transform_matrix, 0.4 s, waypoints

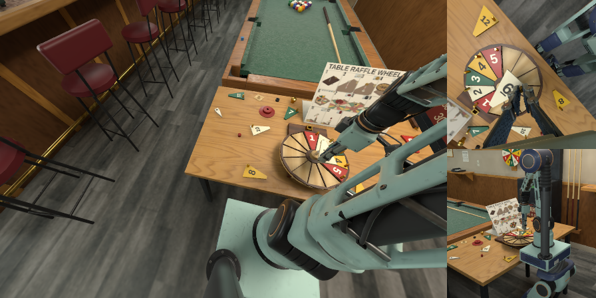R 326 -150 177, 1 4 -100, -88 47 1, 9. Base. Camera -14 151 659, 50 12 -86, 24 -97 0
matrix: -0.469 -0.883 0.005 0.326 -0.883 0.469 0.036 -0.150 -0.034 0.012 -0.999 0.177; gripper: 0.009
base: 0.000 0.000 0.000

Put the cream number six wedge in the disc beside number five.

matrix: -0.043 -0.999 -0.009 0.278 -0.999 0.043 0.025 -0.218 -0.025 0.010 -1.000 0.136; gripper: 0.000
